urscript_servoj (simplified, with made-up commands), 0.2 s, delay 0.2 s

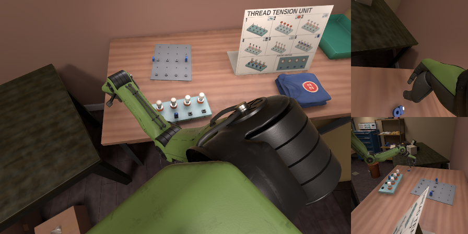R joints 24 -5 81 -68 -19, 617 -111 40, 4 -12 -99, 96 30 0, 11, tips 15 28 124, 16 64 125, 6 44 73, -10 41 65. Torso joints 744. Base. Head -40 62. Camera 99 -42 680, 36 -30 -88, -64 -77 0
servoj([0.4130, -0.0874, 1.4215, -1.1816, -0.3333])
rq_move(226)
set_thumb([0.015, 0.028, 0.124])
set_index([0.016, 0.064, 0.125])
set_middle([0.006, 0.044, 0.073])
set_ring([-0.010, 0.041, 0.065])
set_torso([0.744])
set_base([0.000, 0.000, 0.0000])
set_head([-0.6983, 1.0819])

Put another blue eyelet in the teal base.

servoj([0.3837, -0.1103, 1.4498, -1.1393, -0.6159])
rq_move(219)
set_thumb([0.015, 0.027, 0.125])
set_index([0.016, 0.068, 0.126])
set_middle([0.006, 0.044, 0.074])
set_ring([-0.010, 0.041, 0.066])
set_base([0.000, 0.000, 0.0002])
set_head([-0.6968, 1.0819])
